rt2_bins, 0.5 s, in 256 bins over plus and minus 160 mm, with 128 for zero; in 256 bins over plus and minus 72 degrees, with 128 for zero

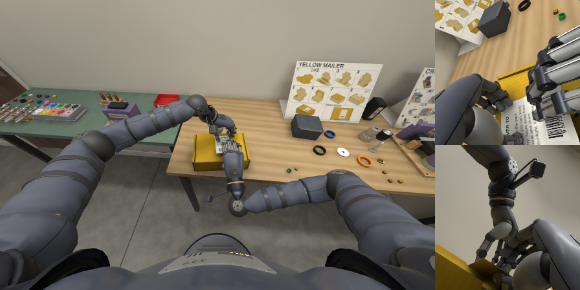R 480 -32 972, 94 8 -34, 34 7 94, 25, tips 15 25 124, 21 64 126, 4 64 125, -12 64 121, -27 67 109. L 551 -32 954, 0 0 -100, -39 92 0, 41, tips 15 -19 125, 21 -75 125, 4 -75 125, -12 -76 122, -27 -77 109. Base. Head 0 52. Camera 124 1 1448, 62 0 -79, 0 -100 0

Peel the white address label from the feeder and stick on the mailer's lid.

0 124 127 128 128 128 128 195 128 131 128 128 128 128 128 128 128 128 128 128 128 128 128 128 128 128 128 128 128 139 128 128 128 128 128 128 128 128 128 128 128 128 128 128 128 128 128 128 128 128
